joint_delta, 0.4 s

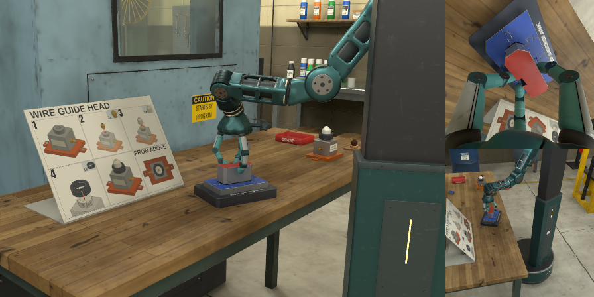R joints -86 27 67 -34 -105 -79, 157 427 87, -10 1 -100, -92 37 9, 33, tips 0 -16 146, 36 21 154, -15 8 146. Torso joints 842. Base. Camera -1188 245 460, 96 15 -23, 16 -99 2

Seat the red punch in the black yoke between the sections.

R501502485504511505485t500515491i450471468m520489485 B500500500
